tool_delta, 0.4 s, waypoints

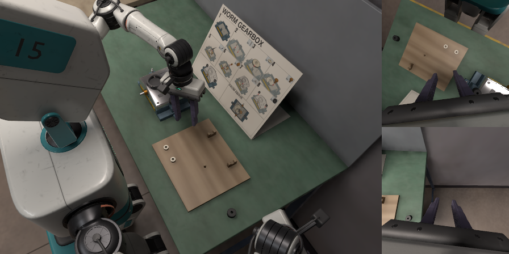R 249 769 151, 43 89 16, 35 0 -94, 40. L -30 820 562, 5 99 -16, -90 12 42, 51. Base. Camera 936, -2 84 54, 100 2 0

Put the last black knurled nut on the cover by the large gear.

R500500500 L556430527514507452500 B500500500
